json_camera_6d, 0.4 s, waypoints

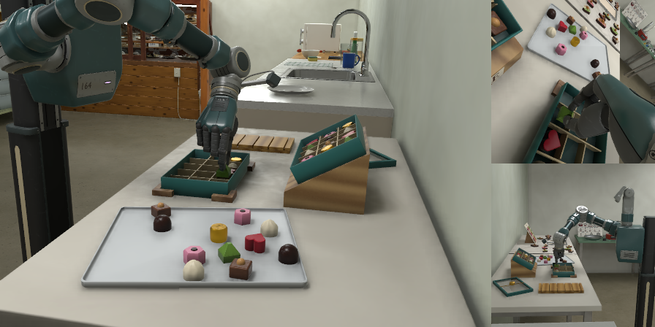R -46 -2 1030, -3 96 28, -19 27 -94, 2, tips 15 35 124, 16 60 125, 7 43 69, -10 41 60, -22 40 55. Base. Camera 352, 3 -96 -29
{"arm": {"position": [-0.046, -0.002, 1.030], "rotation": [0.981, 0.080, -0.178, -0.193, 0.267, -0.944], "gripper": 0.002, "thumb": [0.015, 0.035, 0.124], "index": [0.016, 0.060, 0.125], "middle": [0.007, 0.043, 0.069], "ring": [-0.010, 0.041, 0.060], "little": [-0.022, 0.040, 0.055]}, "base": [0.000, 0.000, 0.000]}

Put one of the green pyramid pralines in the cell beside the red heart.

{"arm": {"position": [-0.045, 0.010, 1.033], "rotation": [0.979, 0.079, -0.189, -0.204, 0.277, -0.939], "gripper": 0.000, "thumb": [0.015, 0.037, 0.124], "index": [0.016, 0.059, 0.125], "middle": [0.007, 0.043, 0.069], "ring": [-0.010, 0.041, 0.060], "little": [-0.021, 0.040, 0.055]}, "base": [0.000, 0.000, 0.000]}
